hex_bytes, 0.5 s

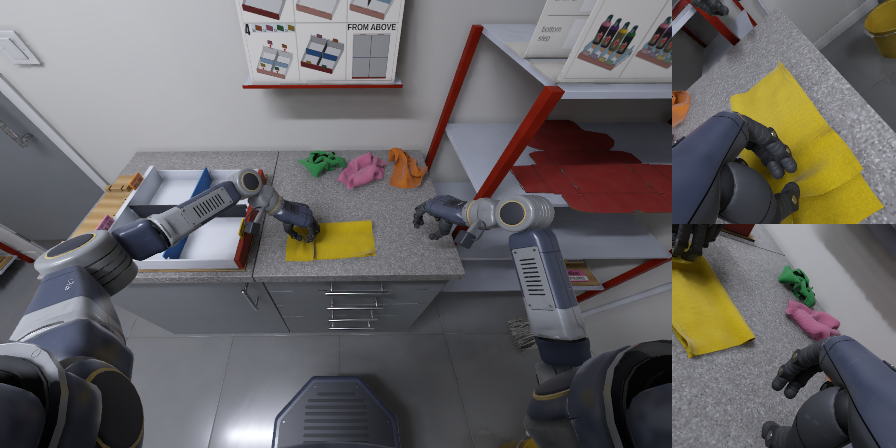R 238 523 389, -8 99 11, -59 -14 80, 30, tips 15 24 124, 24 69 126, 6 69 125, -10 40 66, -21 39 59. L -99 607 419, 3 100 0, -100 3 -3, 10, tips 16 -38 121, 23 -62 124, 6 -64 123, -10 -40 64, -21 -39 58. Base. Head 0 52. Camera 635, 0 79 61, 100 0 0

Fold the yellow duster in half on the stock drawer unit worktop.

A419E794F880852443B048008008008008008008008008008008008008008008008688317ED7897FF805AFF7F983180380A7E38008008008008008008007F57F3800800800800800800
